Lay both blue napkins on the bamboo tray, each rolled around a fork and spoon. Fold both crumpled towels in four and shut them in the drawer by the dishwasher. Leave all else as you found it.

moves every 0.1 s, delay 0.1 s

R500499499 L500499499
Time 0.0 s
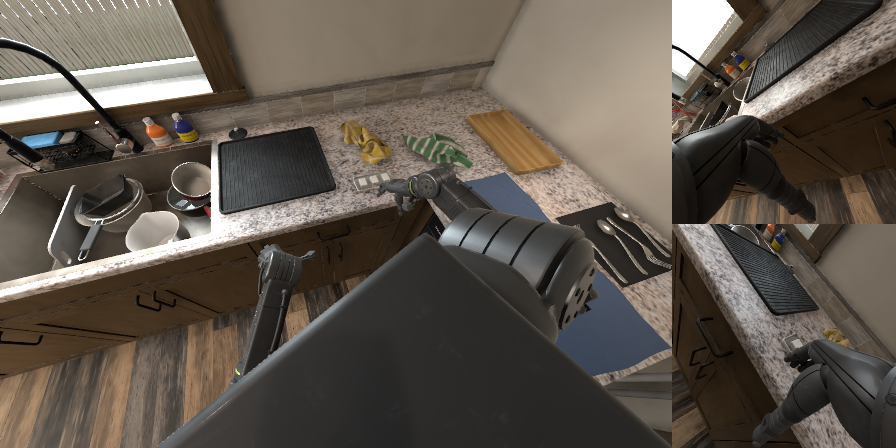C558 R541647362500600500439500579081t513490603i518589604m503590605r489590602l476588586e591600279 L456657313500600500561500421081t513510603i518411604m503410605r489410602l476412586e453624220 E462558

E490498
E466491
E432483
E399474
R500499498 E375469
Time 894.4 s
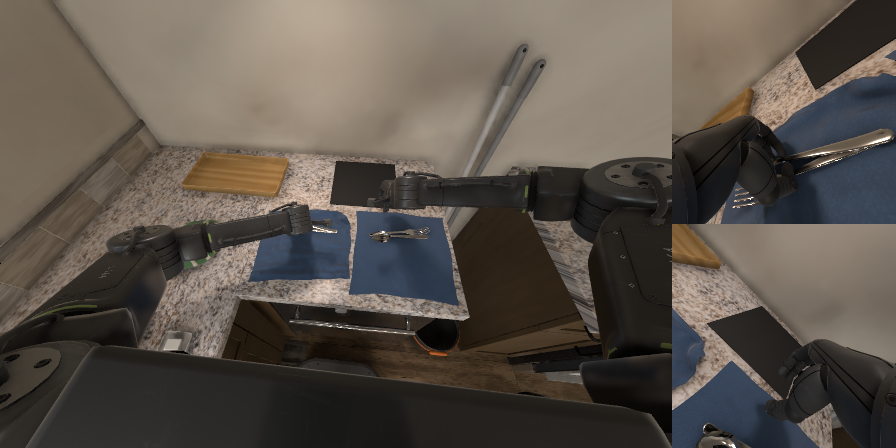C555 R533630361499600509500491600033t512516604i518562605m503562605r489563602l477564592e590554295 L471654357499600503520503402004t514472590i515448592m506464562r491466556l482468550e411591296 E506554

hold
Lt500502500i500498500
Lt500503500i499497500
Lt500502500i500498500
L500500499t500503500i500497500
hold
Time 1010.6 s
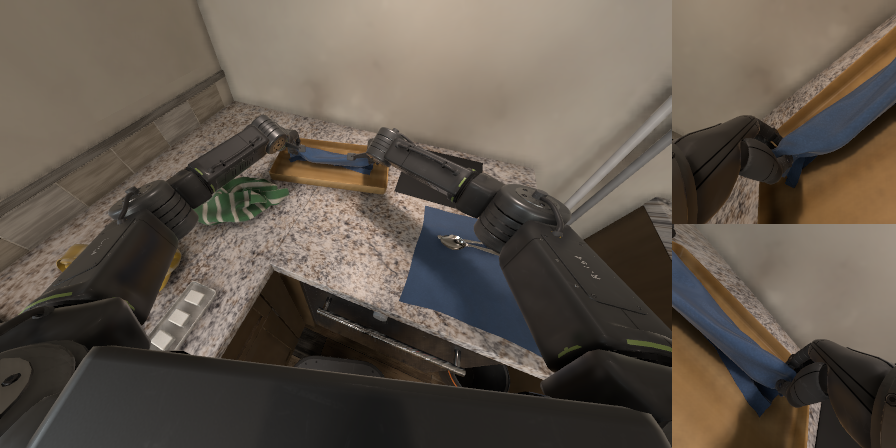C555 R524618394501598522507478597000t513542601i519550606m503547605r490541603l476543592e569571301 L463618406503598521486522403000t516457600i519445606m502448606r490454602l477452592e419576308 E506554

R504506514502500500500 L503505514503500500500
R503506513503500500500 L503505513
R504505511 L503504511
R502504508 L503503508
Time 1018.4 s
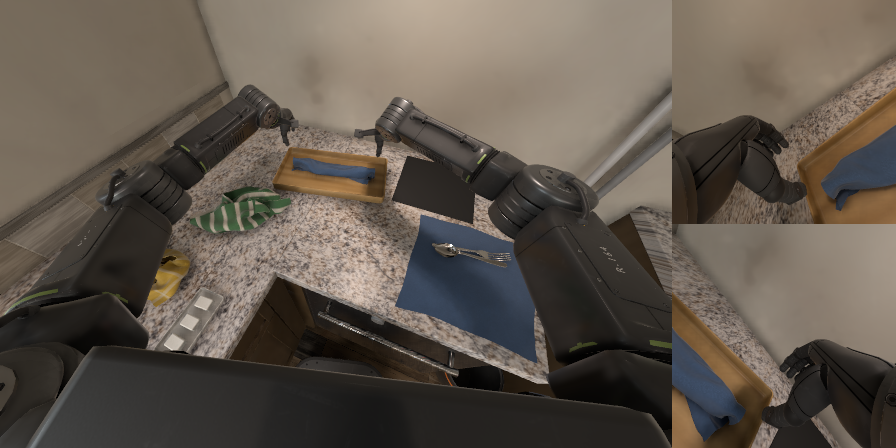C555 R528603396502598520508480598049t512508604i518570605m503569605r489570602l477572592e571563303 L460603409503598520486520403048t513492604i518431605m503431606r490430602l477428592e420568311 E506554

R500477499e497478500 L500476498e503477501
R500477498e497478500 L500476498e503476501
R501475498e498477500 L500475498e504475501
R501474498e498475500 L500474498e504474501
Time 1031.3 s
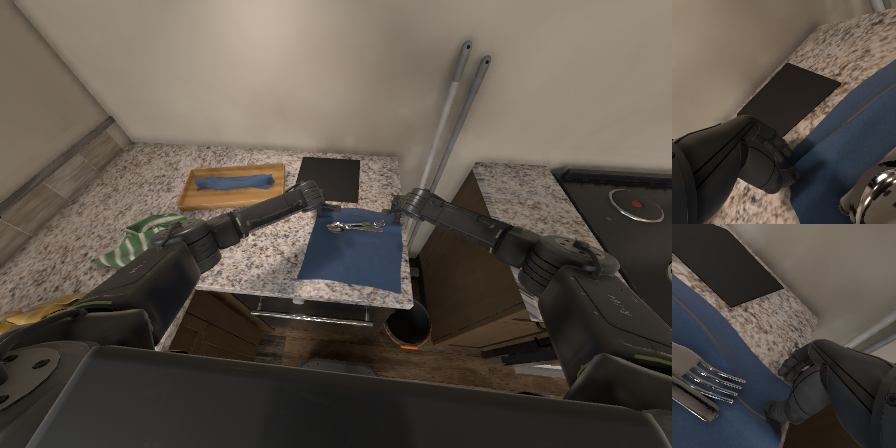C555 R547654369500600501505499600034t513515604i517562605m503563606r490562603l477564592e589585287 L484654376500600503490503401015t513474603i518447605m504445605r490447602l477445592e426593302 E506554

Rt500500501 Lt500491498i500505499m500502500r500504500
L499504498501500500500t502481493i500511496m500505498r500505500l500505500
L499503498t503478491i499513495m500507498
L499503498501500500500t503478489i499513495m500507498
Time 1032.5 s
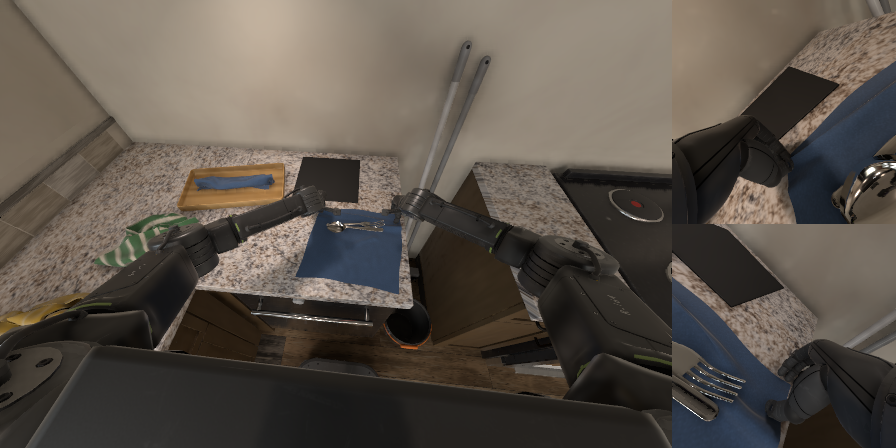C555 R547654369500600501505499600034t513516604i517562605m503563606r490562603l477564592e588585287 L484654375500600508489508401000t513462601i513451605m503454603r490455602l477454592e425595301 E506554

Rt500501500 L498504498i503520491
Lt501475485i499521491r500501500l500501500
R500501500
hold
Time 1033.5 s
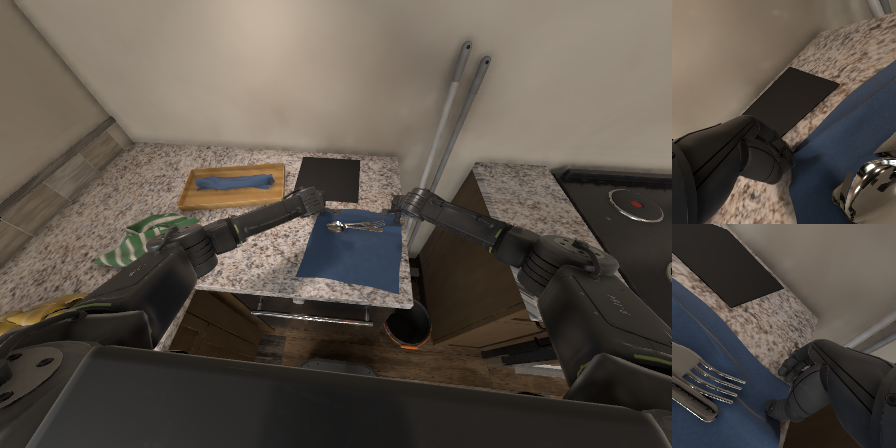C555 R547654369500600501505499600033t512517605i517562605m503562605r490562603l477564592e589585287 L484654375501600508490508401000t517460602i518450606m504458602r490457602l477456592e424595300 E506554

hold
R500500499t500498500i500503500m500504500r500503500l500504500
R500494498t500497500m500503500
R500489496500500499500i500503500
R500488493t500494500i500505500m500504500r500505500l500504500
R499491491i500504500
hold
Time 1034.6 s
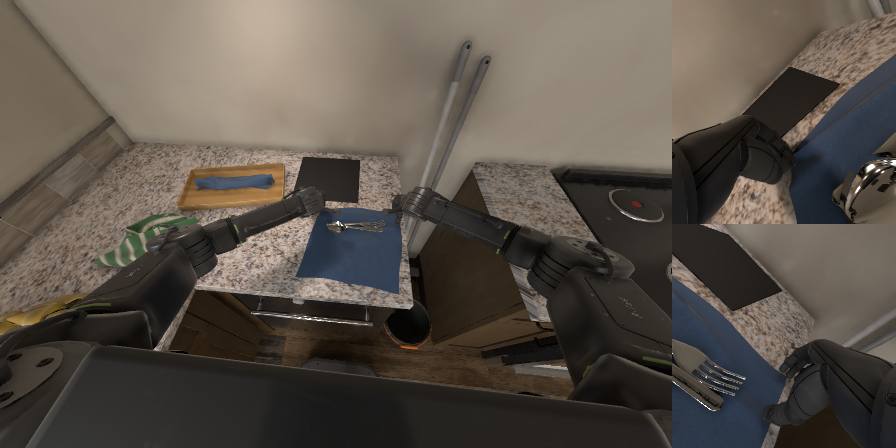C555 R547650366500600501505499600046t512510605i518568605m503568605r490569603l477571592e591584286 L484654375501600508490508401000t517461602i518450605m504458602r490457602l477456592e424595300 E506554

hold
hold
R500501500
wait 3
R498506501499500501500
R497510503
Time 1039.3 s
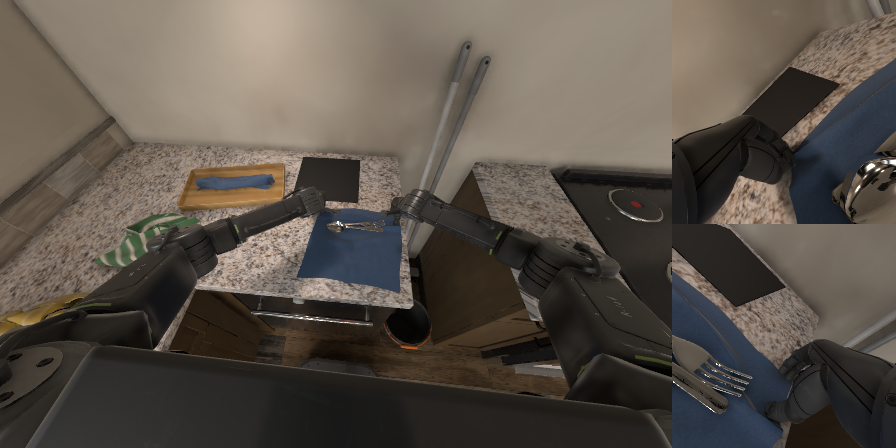C555 R547654367500600500506500600038t512514605i517564605m504564605r490564603l476567592e589586287 L484654375501600508490508401000t517461602i518450605m504458602r490457602l477456592e424595300 E506554

R500503498t500501500i500501500m500501500r500497499l500500499
Rt501511499i500495500m500498500r500495500l500494500
Rt502520496i500490499m500495499
R500504499t502524494i500487498m500494499
Rt501514496m500494499r500496500l501496500
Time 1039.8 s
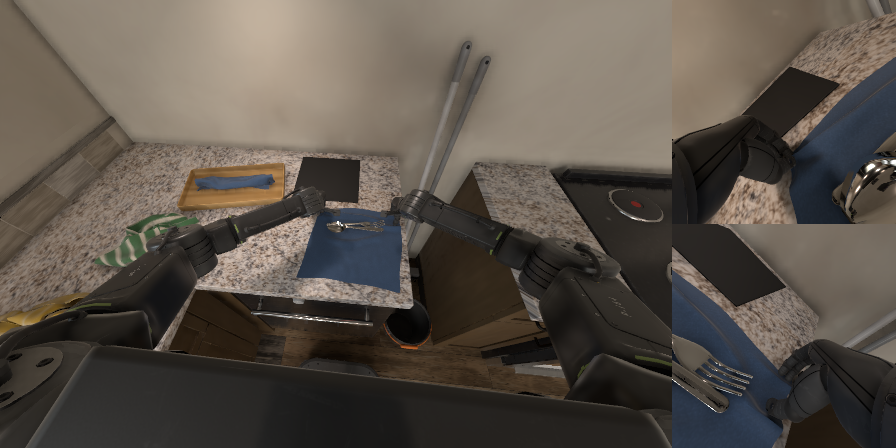C555 R547654367500600500506500600027t513522604i517561605m504562605r490560602l476562592e589586286 L484654375501600508490508401000t517461602i518450605m504458602r490457602l477456592e424595300 E506554

Rt500505499i500496499m500497500r500497500
R500502498t499493503i500503501m500501501r500501500l500500499
Rt499485504i500506502m500503502r500503500l500503500
R500503497500500500500t499484504i500507502
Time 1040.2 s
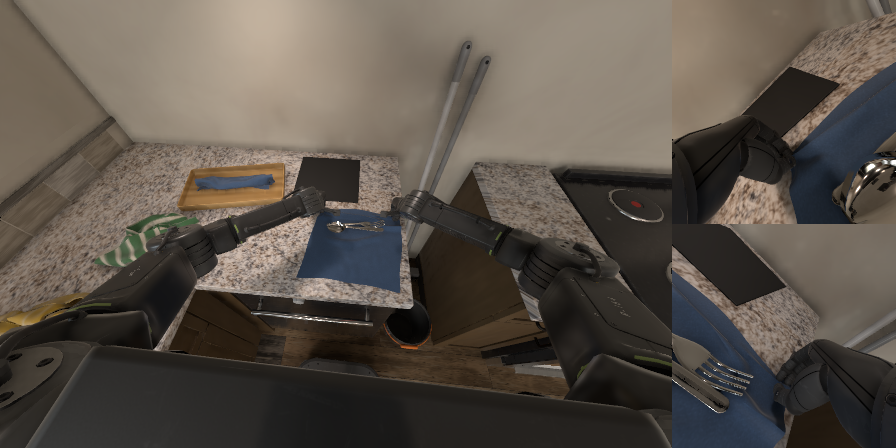C555 R547654367500600500506500600008t514534601i517553603m504557603r490557602l477559592e589586286 L484654375501600508490508401000t517461602i518450605m504458602r490457602l477456592e424595300 E506554

Rt499490502m500502502r500501500l500501500
Ri501505501
R500504498500500500500t500498501i500501501m500499501r500498500l500498500
Rt500503500i500499500m499500500r500494500l500496500
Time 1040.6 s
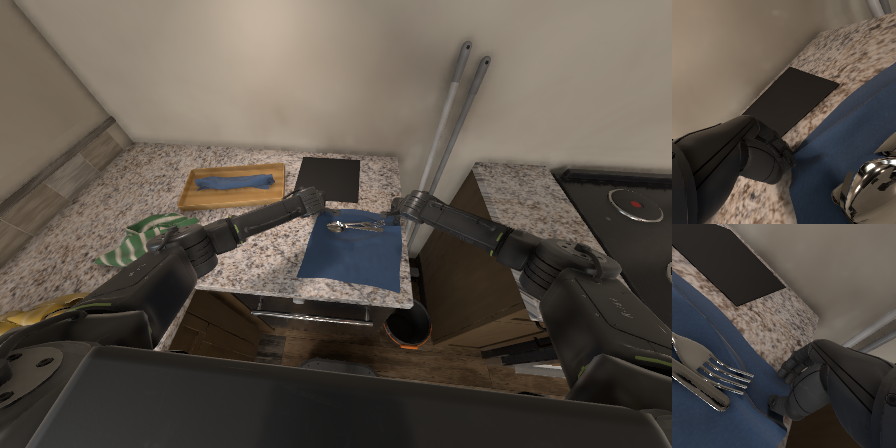C555 R547654367500600501506499600023t513522604i518558605m504558605r490560602l477561592e590586286 L484654375501600508490508401000t517461602i518450605m504458602r490457602l477456592e424595300 E506554

R500504497t501513497i500494499m500498499l500495500
R500504497500500500500t502523492i500488497m500494498r500495500l500495500
Rt504531485i499483494m501491497
Rt503523488i499486495m500492498r500498500l500497500
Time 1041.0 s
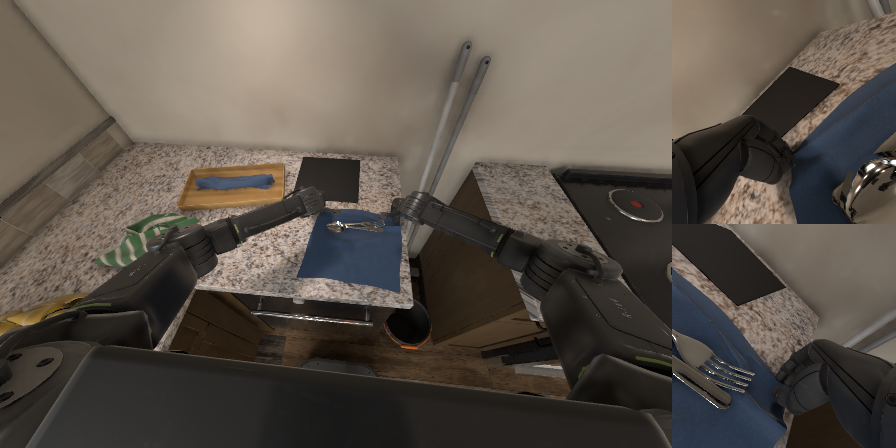C555 R547654366500600501506499600001t514538600i518550603m503554603r490553602l477555592e590586286 L484654375501600508490508401000t517461602i518450605m504458602r490457602l477456592e424595300 E506554

R500502497501500500500t502511495i500491497m500496499r500497500l500497500
Rt502506498m500498500r500497500l500497500
R500503497t503509496i500489496m500497499r500497500l500497500
R500503498501500499500t502508497i499490497m500497500r500497500l500497500
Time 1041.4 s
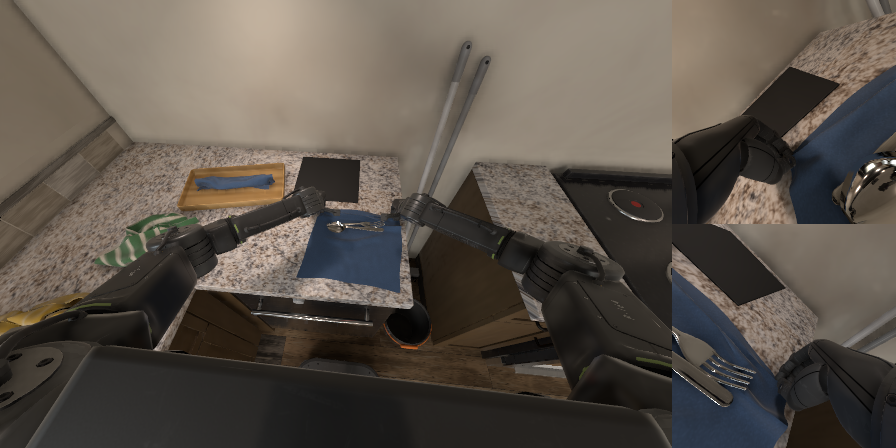C555 R547654366499600502506498600000t513544598i518550604m504549603r490550602l477552592e590586285 L484654375501600508490508401000t517461602i518450605m504458602r490457602l477456592e424595300 E506554

Rt502509496i499489497m500496500
R500504498502500500500
R500504497t503514492i499486495m500494498r500498500l500498500
R500504497501500500500t503513493r500498500l500498500
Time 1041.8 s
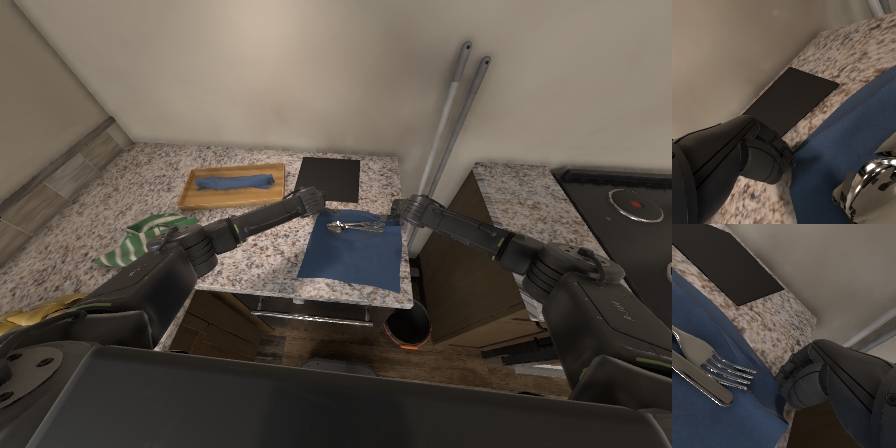C555 R547654365500600504506496600000t513543599i518549604m503548604r490548602l477549592e591587285 L484654375501600508490508401000t517461602i518450605m504458602r490457602l477456592e424595300 E506554

R500504497t504517490i499484493m501493497r500498500l500498500
R500504497501500499500r500498500l500498500
Rt504519489i499483493
R500503497t504518489m500492497
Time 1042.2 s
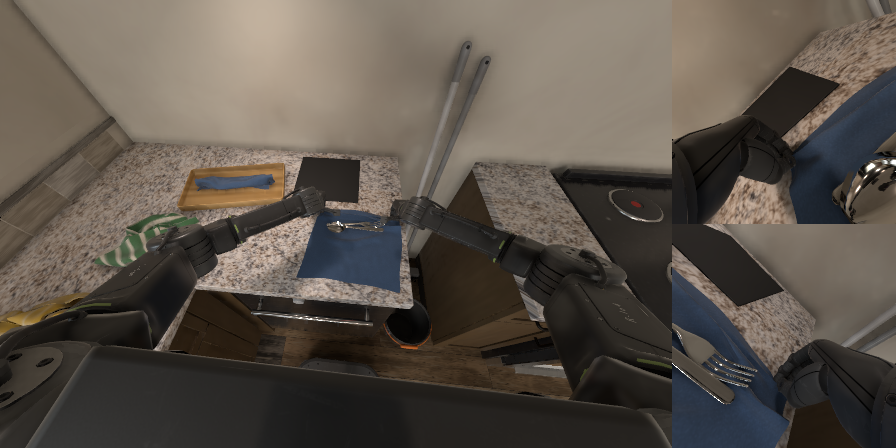C555 R547654365500600506505494600000t513544599i519548604m504548604r490545603l476547592e591587284 L484654375501600508490508401000t517461602i518450605m504458602r490457602l477456592e424595300 E506554

Rt504518488r500499500
Rt504518488i494490495m500490496r500498500l500498500
R500503499t502511493i496495498
Rt502507496i497495498
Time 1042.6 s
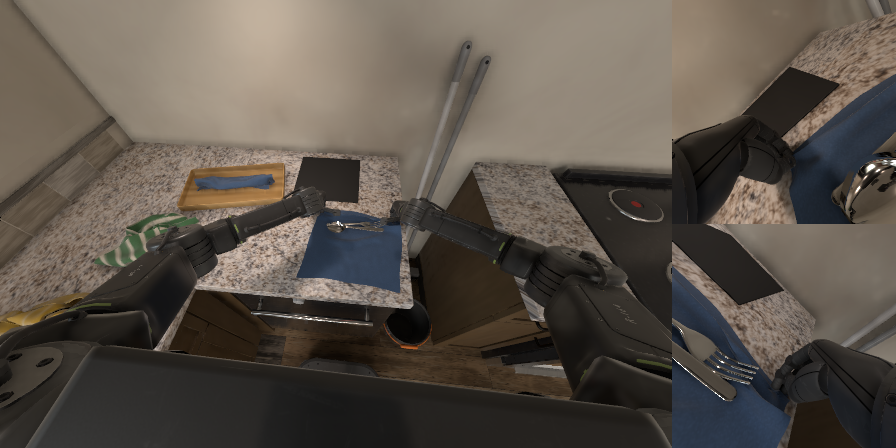C555 R547655364500600506505494600000t513555593i518538601m504542602r490544602l476545592e591587283 L484654375501600508489508401000t517461602i518450605m504458602r490457602l477456592e424595300 E506554

R500500500i499492496r500499500 L500500500500500500500
Rm501496499
R500500500
Rl501499500
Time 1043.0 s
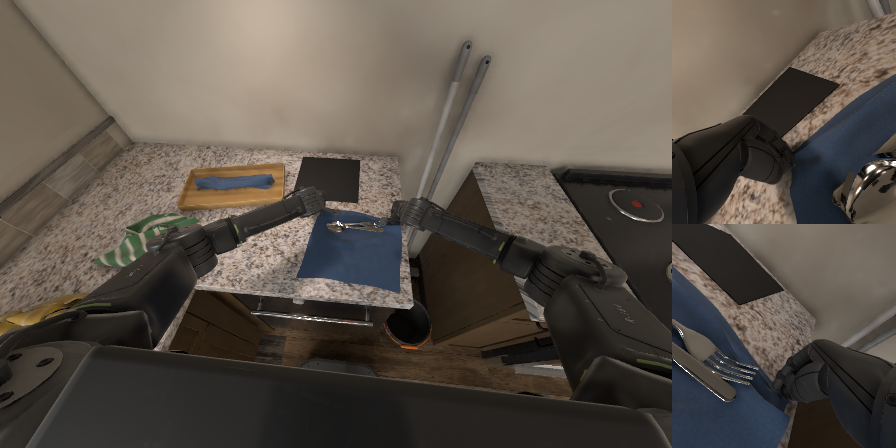C555 R547655364501600506505494600000t513556594i518537601m504542602r490542602l476544592e591587283 L484654375501600508489508401000t517461602i518450605m504458602r490457602l477456592e424595300 E506554

Ri498494497
Rt503507495r500499500
R500497500
R500493501i499493496
R500489503m500496498
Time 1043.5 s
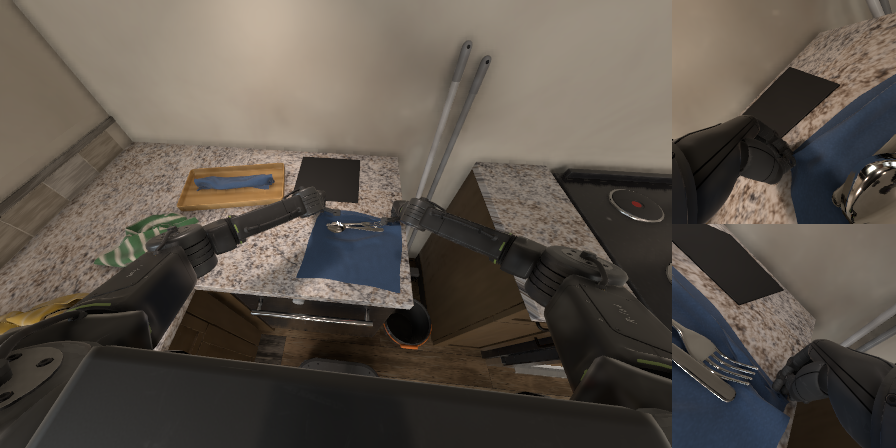C555 R547655364501600506505494600000t513556593i518537601m504542602r490542602l477543592e591587283 L484654374501600508490508401000t517460602i518450606m504458602r490457602l477456592e424595300 E506554

R500487503
R500489503t505506496i500493497
hold
hold
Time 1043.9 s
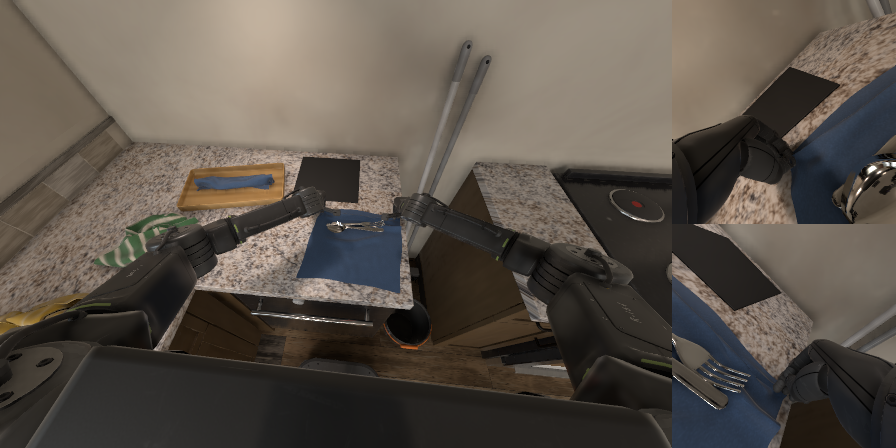C555 R547651365500600506505494600000t510556593i516536600m503543603r490541602l477543592e592586283 L484654374501600508490508401000t517461602i518450606m504458602r490457602l477456592e424595300 E506554

Rt505507496m501495498
Ri499493496
Rt504504498i499495497m501496499r500501500
Rt503501500i500497497m501497499
R500499499t501494505i501500499m500499500r500502500l500502500
R500498498t500481510i503508502m500504501r500505500l500505500
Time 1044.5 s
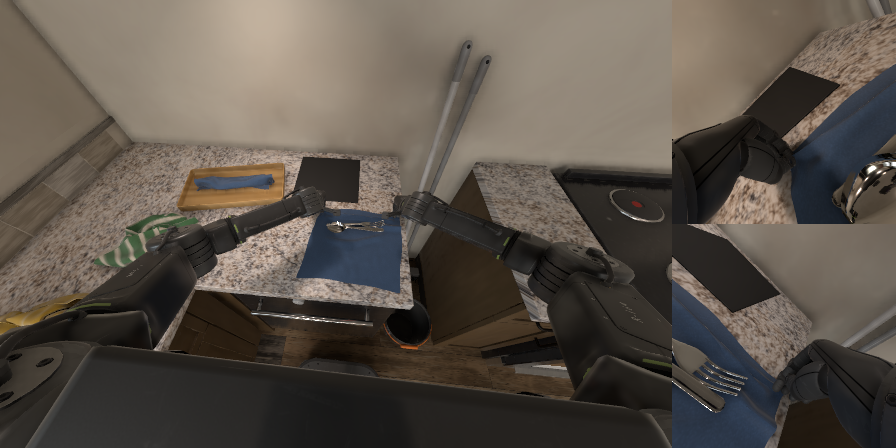C555 R547650366500600506505494600000t511556594i517536601m503543603r490542602l477543592e592585283 L484654374501600508490508401000t517461602i518450606m504458602r490457602l477456592e424595300 E506554

Rt498472512i503514503m499509502r500507500l500507500
R499498497499500500500t498474511i502511503m500506502l500505500
R499498497t498473508i502513502m500510501r500508500l500506500
R499498497498500500500t499484504i501505501m501503500r500502500l500502500
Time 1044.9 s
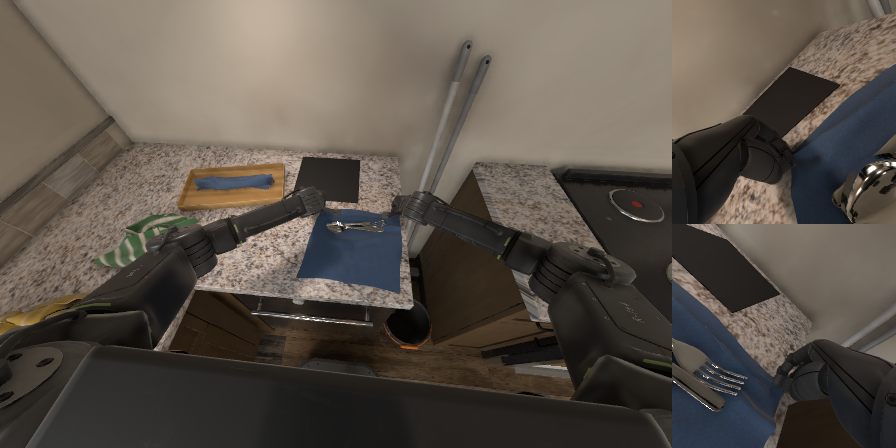C555 R547650365500600506505494600000t511544602i520545602m502548605r490548602l477550592e592585283 L484654374501600508490508401000t517461602i518450606m504458602r490457602l477456592e424595300 E506554

R499499497t500490501i500507501m501506500r500506500l500507500
R499499497498500500500t501499500i499500501m500500501r500500499l500501500
R499500497t501494499i500505501m500505500r500505500l500506500
R499500497t501499499i498500501m500499500r500501500l500501500
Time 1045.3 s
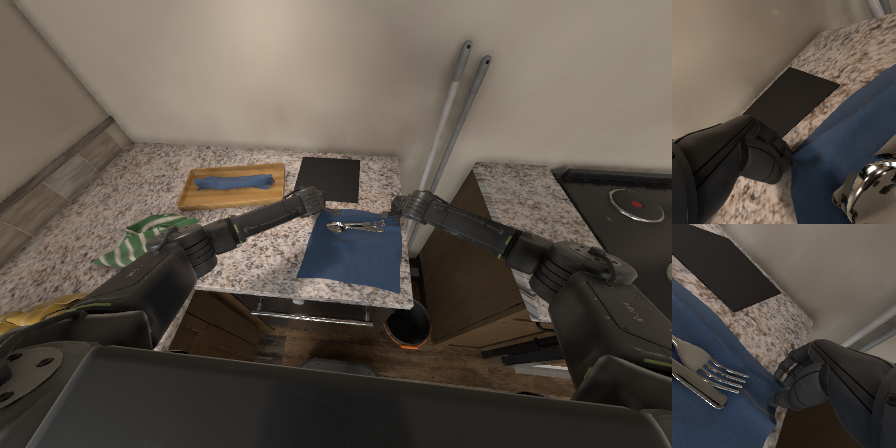C555 R547650364500600504505496600016t510525606i521554604m503554605r490553602l477555592e592585283 L484654374501600508490508401000t517461602i518450606m504458602r490457602l477456592e424595300 E506554

R499501496499500500500t501494499i499506500m500505500r500506500l500506500
R499501496t501499499i498501500m500501500r500501500l500501500
R499501496499500500500t501494499i499506500m500506500r500506500l500506500
R499501497499500500500t501499500i498501501m500501500r500501500l500501500
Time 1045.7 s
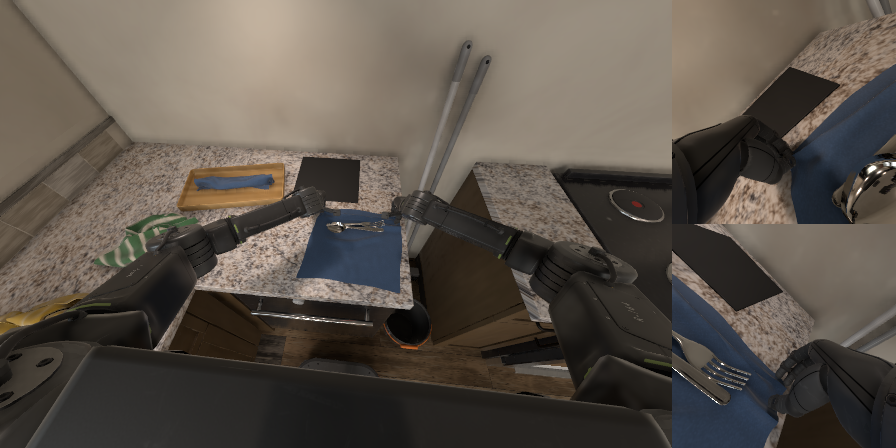C555 R546650364500600502505497600023t512522605i519557605m503557605r490557602l477559592e593585283 L484654374501600508490508401000t517461602i518450606m504458602r490457602l477456592e424595300 E506554

Rt501493500i499506501m500507500r500507500l500506500
R499501498499500500500t501490500i499510500m500511500r500510500l500510500
Rt500488500i500511500m500512500r500512500
Rr500508500
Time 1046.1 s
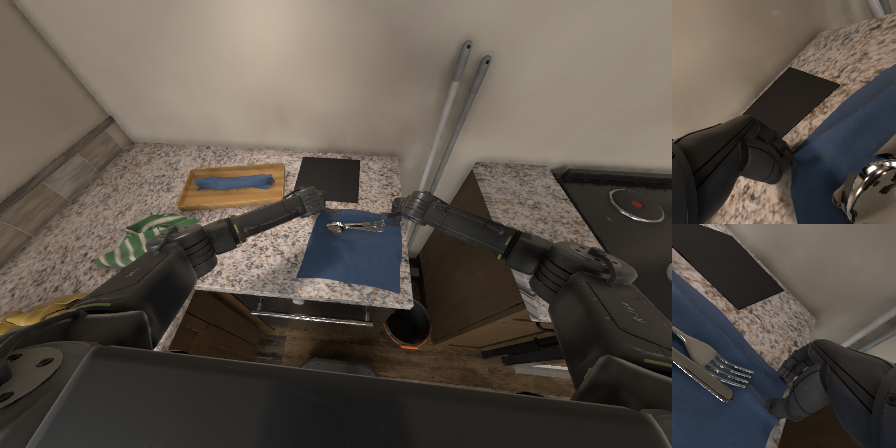C555 R546651363500600501505499600035t513516605i518563606m503563605r489564602l477565592e592585283 L484654374501600508490508401000t517461602i518450606m504458602r490457602l477456592e424595300 E506554

Rl500504500
hold
hold
hold
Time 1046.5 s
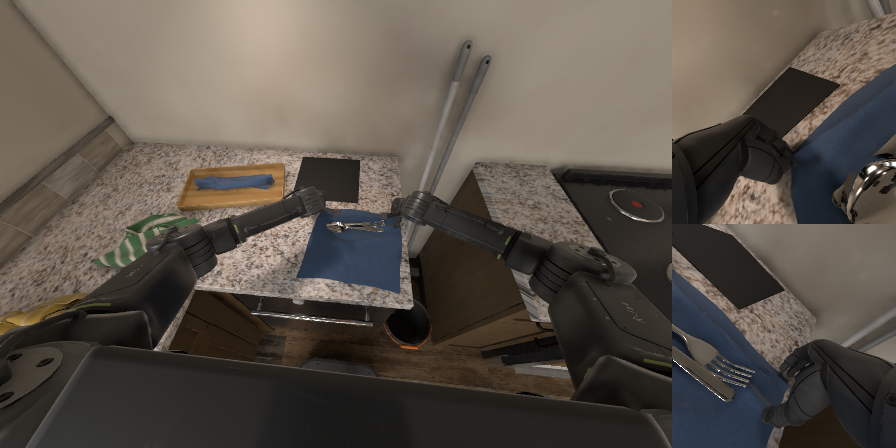C555 R546651363500600501505499600051t512508605i518571605m503571605r489572602l477573592e592585283 L484654374501600508490508401000t517461602i518450606m504458602r490457602l477456592e424595300 E506554

Rl500501499
hold
R500499499l500500499
hold
Rl500499500
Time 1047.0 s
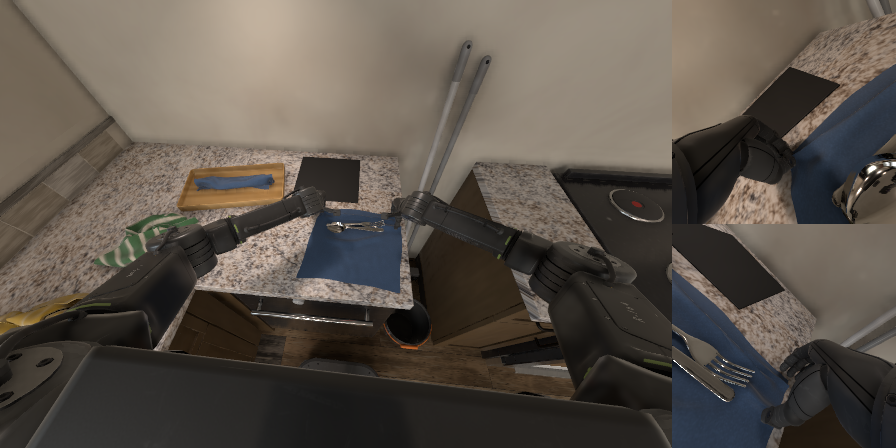C555 R546651363500600501505499600051t512507605i518571605m503571605r489572602l477573591e592585283 L484654374501600508489508401000t517461602i518450606m504458602r490457602l477456592e424595300 E506554

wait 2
R500504499
R499508500
R499509500
hold
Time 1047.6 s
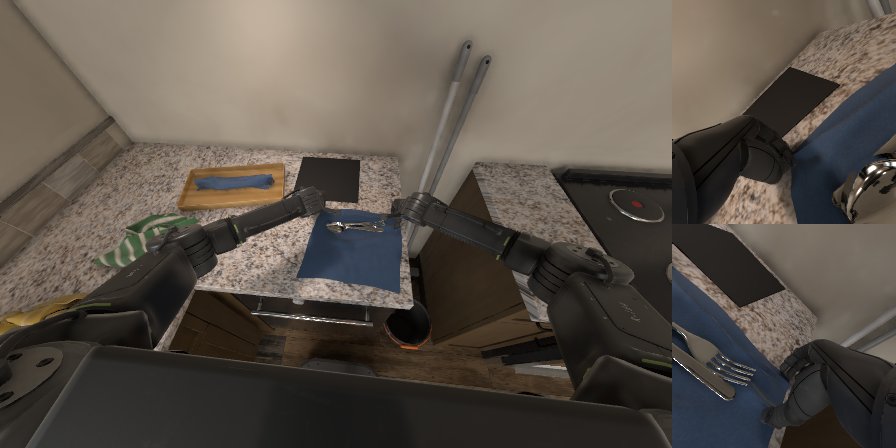C555 R546652363500600501505499600051t512507605i518571605m503571605r489572602l477573591e592586283 L484654374501600508490508401000t517461602i518450606m504458602r490457602l477456592e424595300 E506554

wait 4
R500500499
R500501499
R500502499
R499502499
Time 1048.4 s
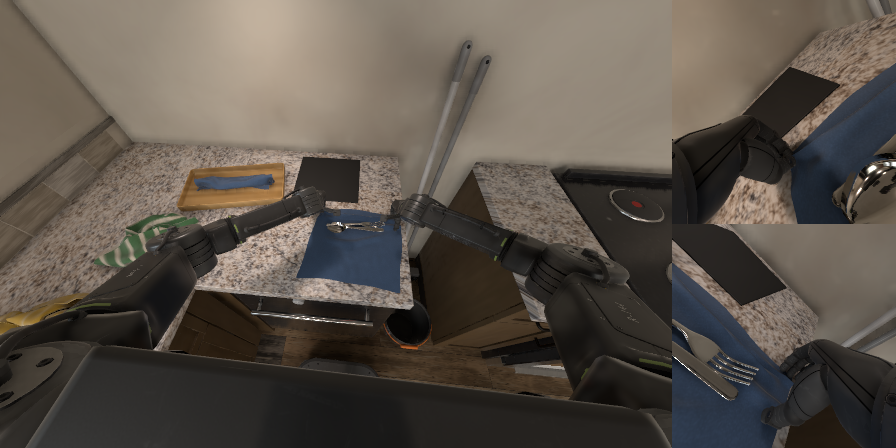C555 R546654363500600501505499600051t512507605i518571605m503571605r489572602l477573591e591586283 L484654374501600508489508401000t517461602i518450606m504458602r490457602l477456592e424595300 E506554

R500502499
R500503499
R500502499
hold
Rt501501499m501500500
hold
Rt502501499 L499500499
hold
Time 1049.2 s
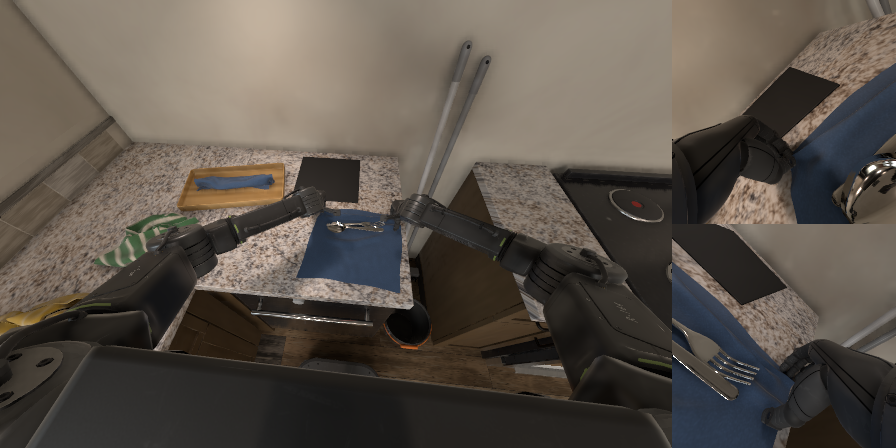C555 R546654363500600501505499600051t512507604i518571605m504571605r489572602l477573591e591587284 L484654375501600508489508401000t517461602i518450606m504458602r490457602l477456592e424595300 E506554

Rt501501500i500501500
hold
Rt500500501 L500500499
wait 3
R500502499499500500500m499501501
Rt500504500i500499500m499499500r500496500l500496500
Rt500511500i500495500m500497500r500494500l500495500
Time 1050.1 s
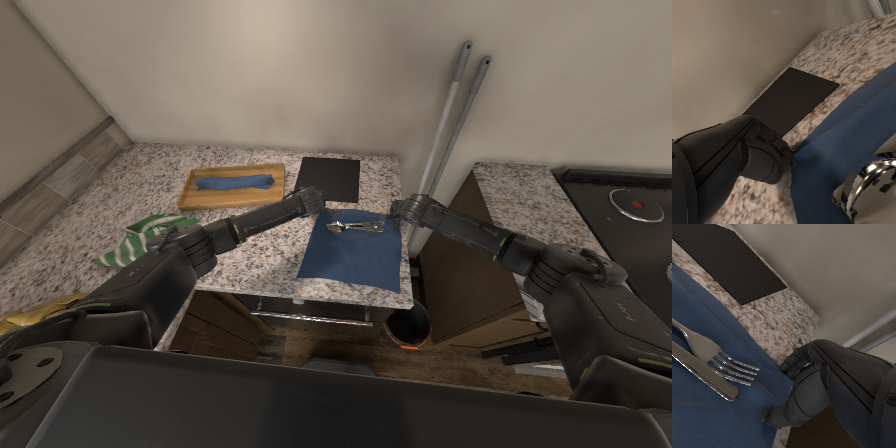C555 R546654363500600501505499600051t513508605i518571605m503571605r489572602l477573591e591587284 L484654374501600508490508401000t517460602i518450606m504458602r490457602l477456592e424595300 E506554

Rt501518498i500491500m500495500
Rt501517497i500491499m500495499r500496500l500497500
Rt501512498i500492499m500494500r500495500l500495500
Rt500503500m500494500r500493500l500493500
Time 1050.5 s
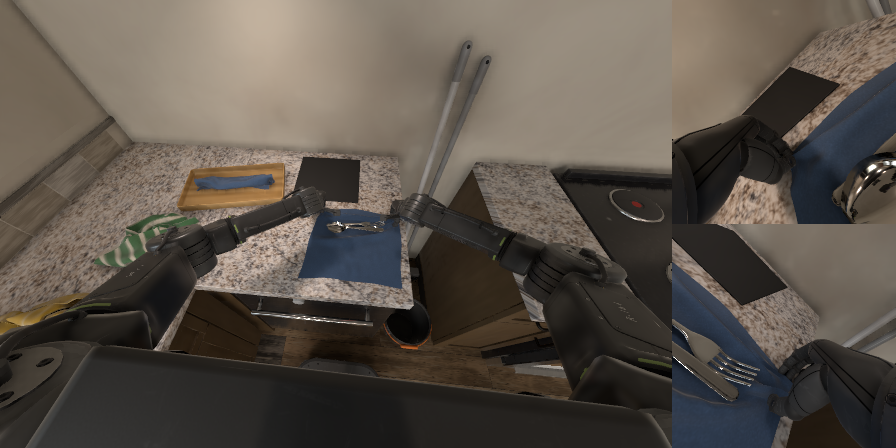C555 R546654363500600500505500600028t514524603i518564605m503566605r489565602l477567591e591587284 L484654374501600508489508401000t517460602i518450606m504458602r490457602l477456592e424595300 E506554

Rt499499501m500496500r500495500
R501502499t499493501i500502500m500500501r500501500l500500501
Rt499488502i500505501m500504501r500506500l500505500
Rt499487501i500506501m500505501r500507500l501506500
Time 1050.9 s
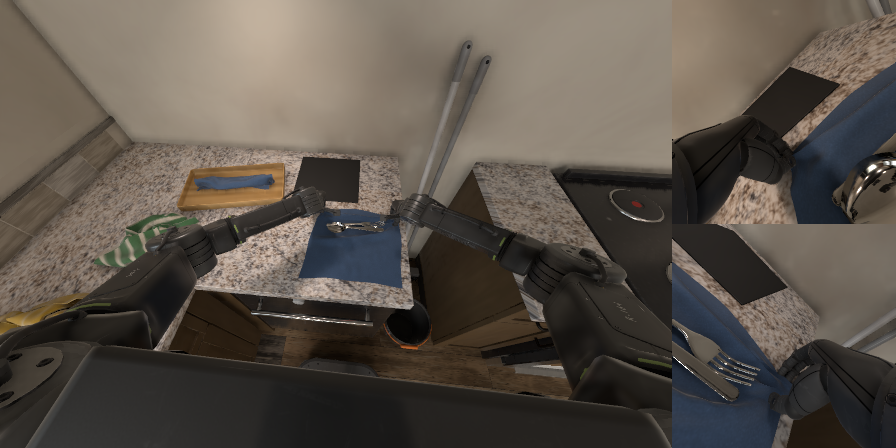C555 R546654364500600501505499600026t513523603i518561604m503562604r489561602l477563592e591587284 L484654374501600508489508401000t517460602i518450606m504458602r490457602l477456592e424595300 E506554

Rt500488501i500506501m500506501l500505500
Rt500490500i500505500l500503500
Rt500493500m500504500
R500502499t500495500i500503500
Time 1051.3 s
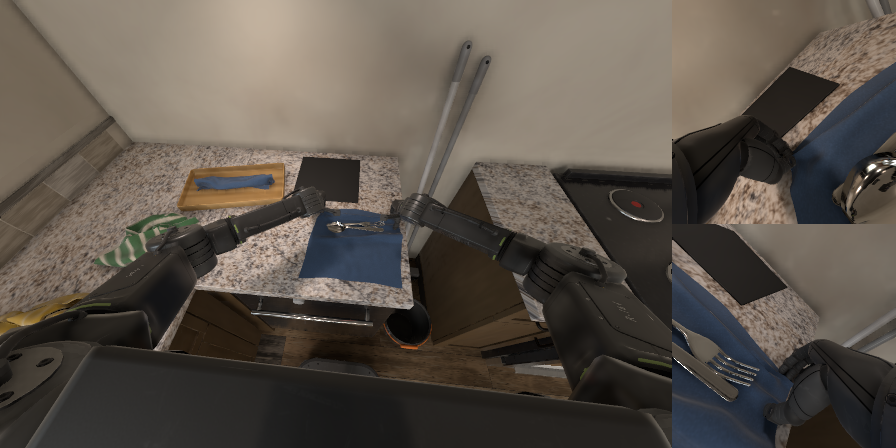C555 R546654364500600500505500600043t512511604i518567605m503566605r489567602l477569592e591587284 L484654374501600508489508401000t517460602i518450606m504458602r490457602l477456592e424595300 E506554

Rt500501500i500501500m500501500r500498500l500498500
Rt501513499i500494500m500497500r500495500l500494500
Rt502526495i500488498m500493499r500495500
Rt503535489i500482496m500490498
R501502499t503528490i500483496m500490498r500496500l500496500
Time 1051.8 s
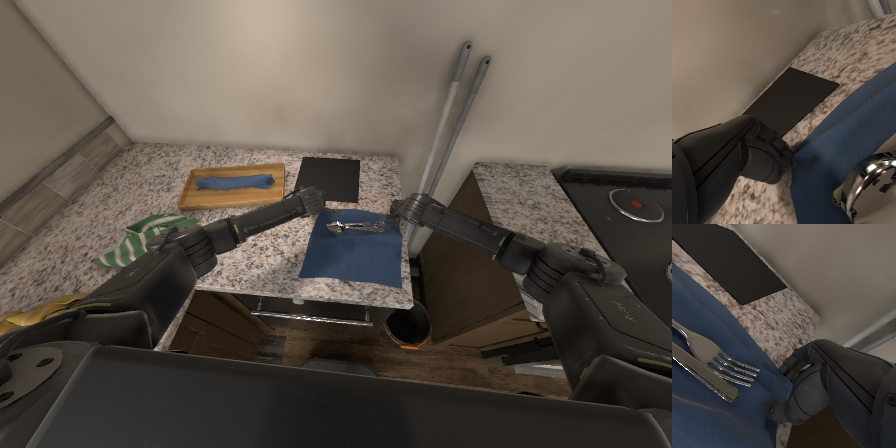C555 R546654364500600500505500600032t513520603i517563605m503565605r489563602l477564592e591587284 L484654374501600508490508401000t517460602i518450606m504458602r490457602l477456592e424595300 E506554

Rt501510497i500492499m500493500r500494500l500494500
R500501499t499495504i500499501r500492500l500493500
R500501499t499491505i500500501r500493500l500494500
Rt499490505i500501501m500499501r500494500l500495500
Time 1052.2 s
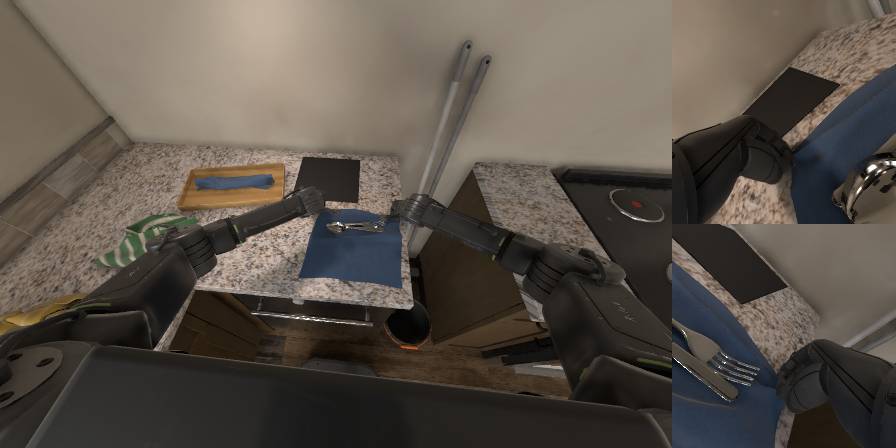C555 R546654364500600500505500600000t515541597i518551603m503555603r489557602l477558592e591587284 L484654374501600508490508401000t517460602i518450606m504458602r490457602l477456592e424595300 E506554

R500502499t499492504i500502502l500496500
Rt499493503i500503502
Rr500498500
Rt500496501i500504501m500501501r500500501
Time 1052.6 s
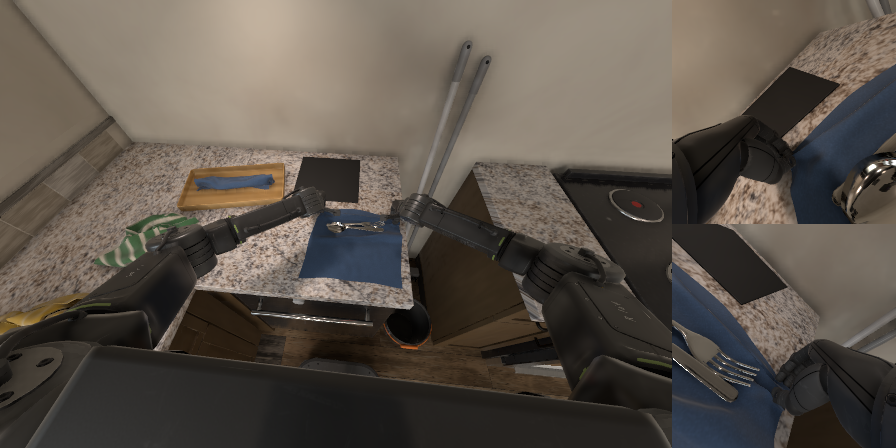C555 R546654364500600501505499600009t513531603i517550604m503554604r489551602l476552592e591587284 L484654374501600508489508401000t517460602i518450606m504458602r490457602l477456592e424595300 E506554

Rt500492501i500507501m500504501r500505500l500505500
Rt499487501i500511501m500508501r500511500l500509500
R500502499t499487501i500511501m500509501r500510499l500510500
Rt500488501i500510501m500508501r500508500l500508500
Rt500490501i500508501m500506501
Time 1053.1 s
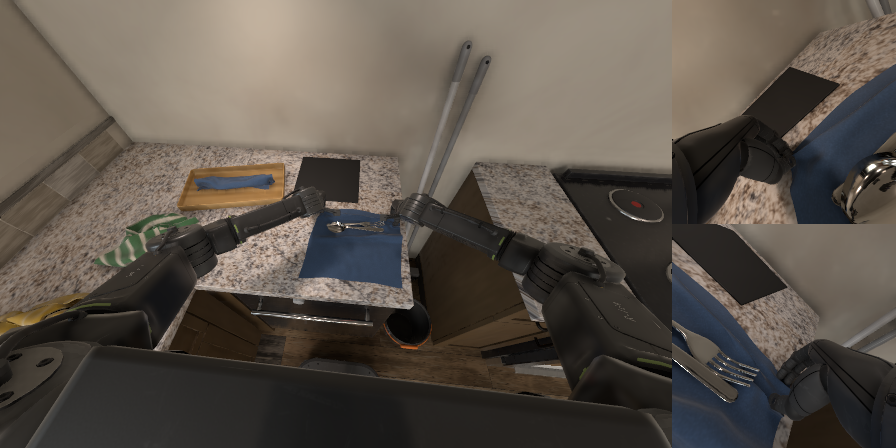C555 R546654364500600500505500600024t512522603i517558605m503559604r489559602l476560592e591587284 L484654374501600508489508401000t517460602i518450606m504458602r490457602l477456592e424595300 E506554

Rt500492501
Ri501506501
R501502499t500502500i500501500m500501500r500496500l501496500
Rt501510499i500496500m500498500r500495500l501495500
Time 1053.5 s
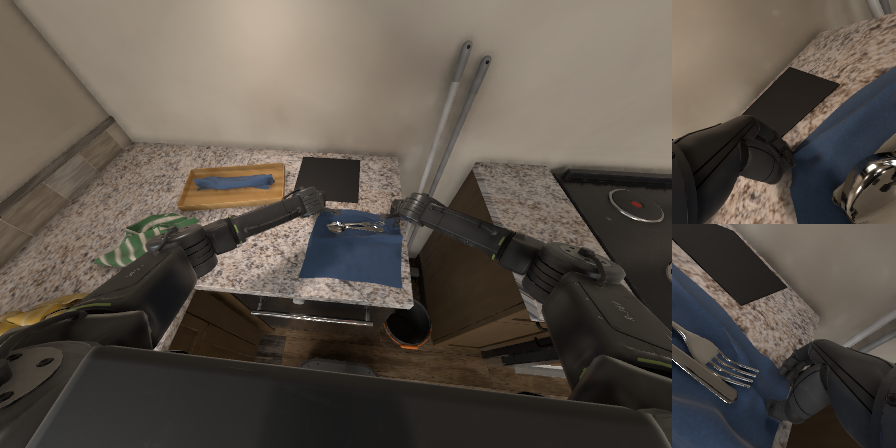C555 R546654364500600500505500600034t513516604i517562605m503564605r489563602l476564592e591587284 L484654374501600508489508401000t517460602i518450606m504458602r490457602l477456592e424595300 E506554

Rt502521495i500490498m500495499
R500502500500500500500t503531489i500484496m500491498l500498500
Rt503529487i500483495m500490498r500497500l500498500
R500501499501500500500t501514494i500490497r500496500l500496500
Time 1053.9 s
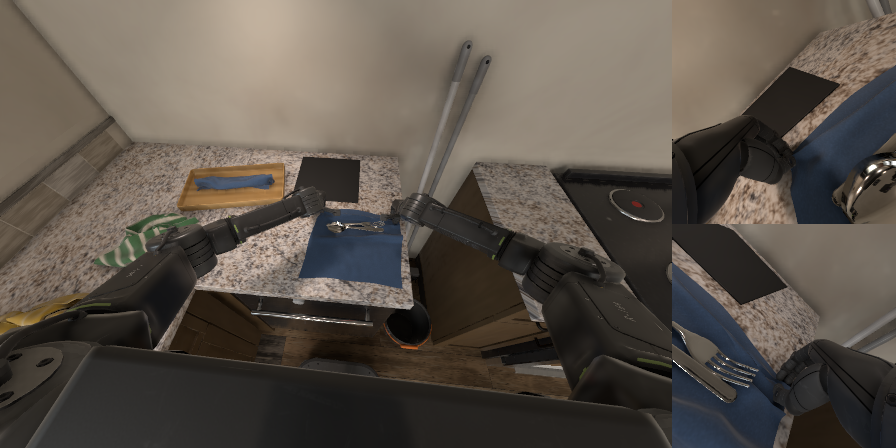C555 R546654364500600500505500600001t515540598i518551603m503557603r489558602l477559592e591587284 L484654374501600508489508401000t517460602i518450606m504458602r490457602l477456592e424595300 E506554

R500501499t500503500i499494499r500495500l500495500
Rt499498502i499496500m500499501r500495500l500495500
Rt499496502m500500501
R500502499t499491504i500501501m500502502r500500499l500501500
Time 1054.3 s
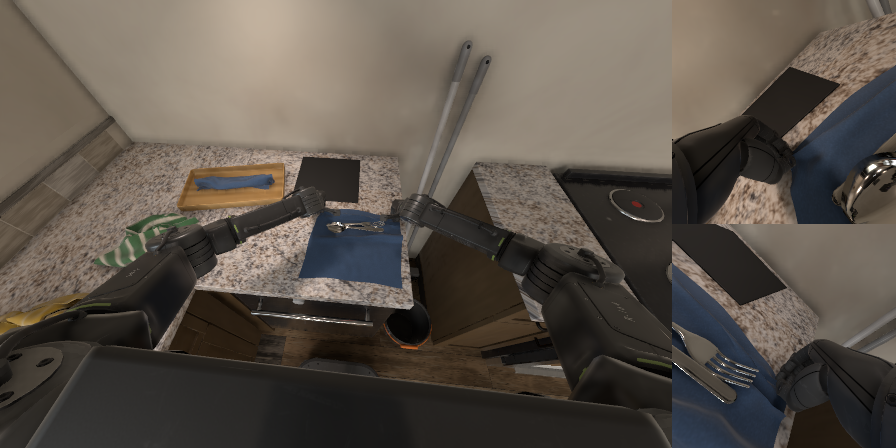C555 R546654364500600501505499600000t514541599i517550604m503552603r489552602l477554592e591587284 L484654374501600508489508401000t517460602i518450606m504458602r490457602l477456592e424595300 E506554

R500502499500500500500t499486505i500503502r500502500
Rt499486505i501505502r500503500l500503500
R500503500501500500500i501504502m500500502r500501500l500500499
R500503500l500499500
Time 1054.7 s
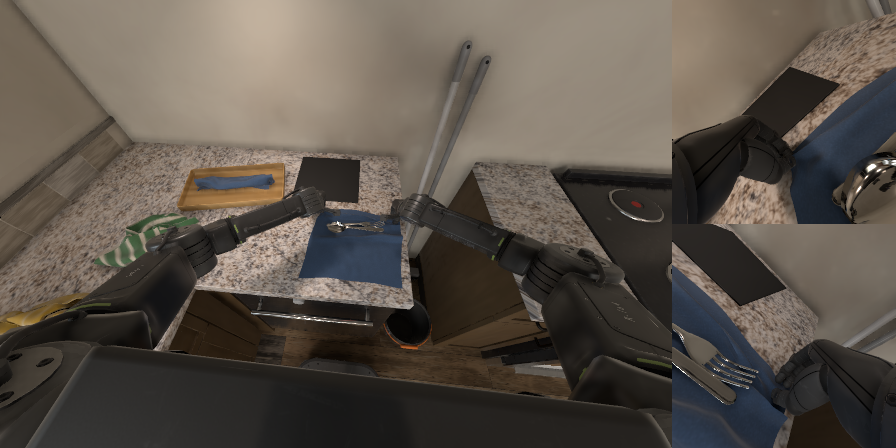C555 R546654365500600502505498600009t513530603i517550605m503553604r489554602l477556592e591587284 L484654374501600508489508401000t517460602i518450606m504458602r490457602l477456592e424595300 E506554

R500503499501500500500t500498501i500501501m500501501r500496500l500496500
R500503499501500500500t501507498i500496499m500499499r500494500l500494500
R500503499502500500500t502517494i499491497m500497498
Rt503525489i499487495m500494497r500496500
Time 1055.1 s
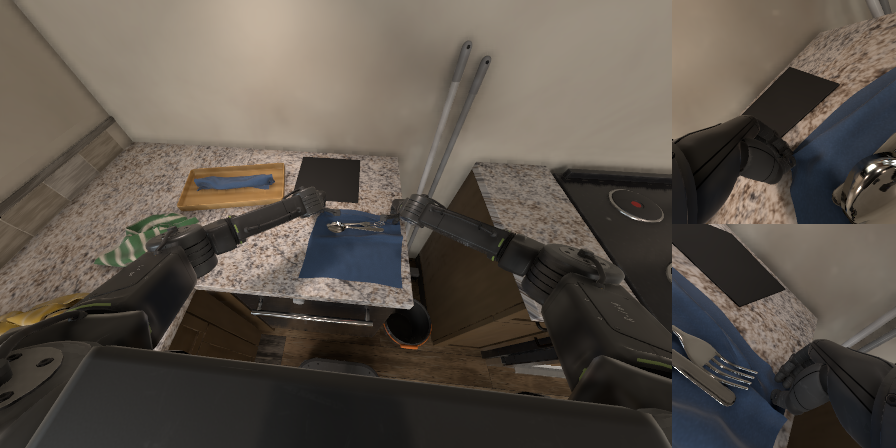C555 R546654365500600503505497600007t513532603i518550605m504552605r489550602l477551592e591587284 L484654374501600508489508401000t517460602i518450606m504458602r490457602l477456592e424595300 E506554

R500501499502500500500t503525486i499487494m500493497
Rt504524486i499486494l500499500
R501502499m500495499r500499500l500498500
R501502500501500500500t505523486i500484493r500499500
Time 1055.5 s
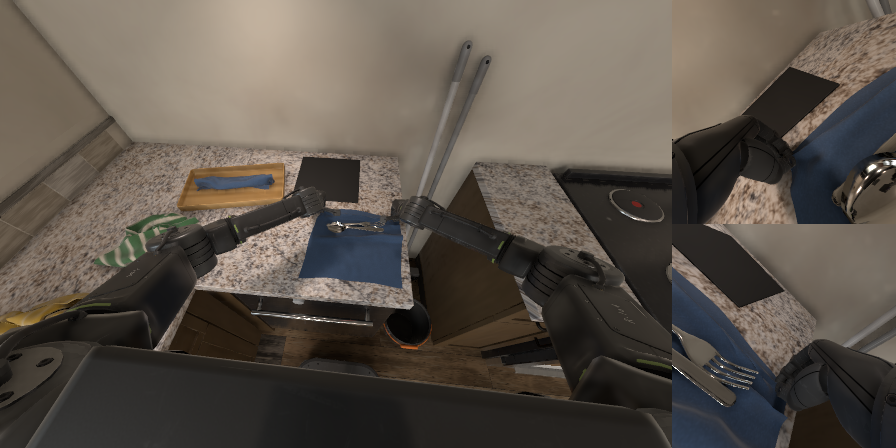C555 R546654365500600505505495600000t511539601i515548604m503547602r489547602l477549591e591588283 L484654374501600508489508401000t517460602i518450606m504458602r490457602l477456592e424595300 E506554

Rt506524486i502483493r500498500l500498500
Rt506524485m501495498
R500503499m501494498r500498500l500499500
Rt505521487i498483492m501493497r500498500l500498500
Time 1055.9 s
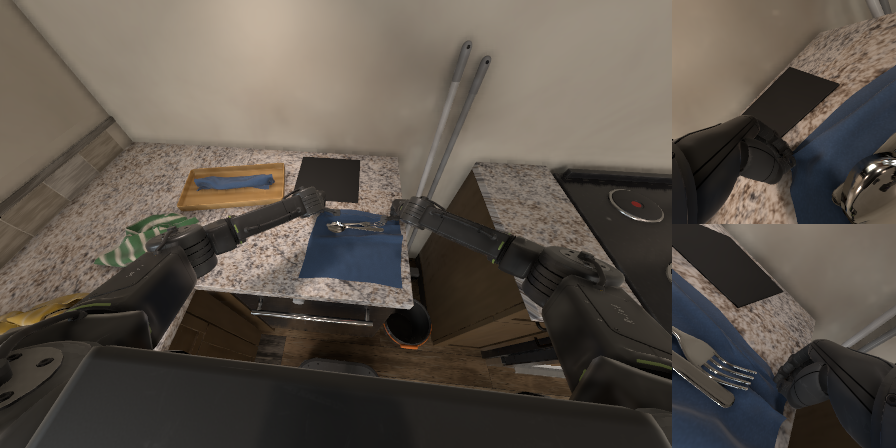C555 R546654365500600506505494600000t513545599i519545604m503548604r489545602l477547591e591588283 L484654374501600508489508401000t517460602i518450606m504458602r490457602l477456592e424595300 E506554

Rt504517489
R500502499
R500502499500500500500m501491497
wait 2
Ri498486493r500499500
